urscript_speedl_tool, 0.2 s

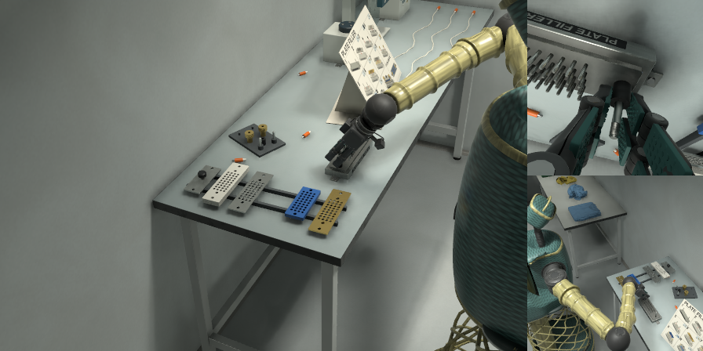R 160 1078 1584, -49 83 27, -48 0 -88, 19. Base. Camera 1140, -3 58 81, 100 5 0

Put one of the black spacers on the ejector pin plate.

speedl(in_tool([0.000, -0.002, 0.001, 0.00, 0.00, 0.00]), a=5)
rq_move(178)
set_base([0.000, 0.000, 0.00])
